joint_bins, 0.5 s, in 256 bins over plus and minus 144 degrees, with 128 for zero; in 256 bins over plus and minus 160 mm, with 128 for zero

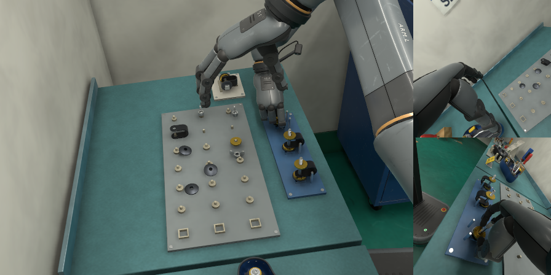R joints 21 72 -52 111 99 -50 -60, 399 -234 19, -11 -2 -99, 7 100 -3, 13, tips 17 25 108, 26 64 109, 6 45 65, -14 43 57. L joints 53 54 -40 137 49 -104 75, 497 92 368, 0 0 -100, -100 0 0, 96, tips 17 13 122, 29 -106 123, 6 -107 125, -18 -107 121. Torso joints 743. Camera 516 642 753, 7 -75 -66, -100 -1 -8

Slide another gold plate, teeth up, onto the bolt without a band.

128 128 128 128 128 128 128 27 128 128 128 128 130 129 128 128 128 128 128 128 128 128 128 128 128 128 128 255 128 128 128 128 128 128 128 128 128 128 128 128 128
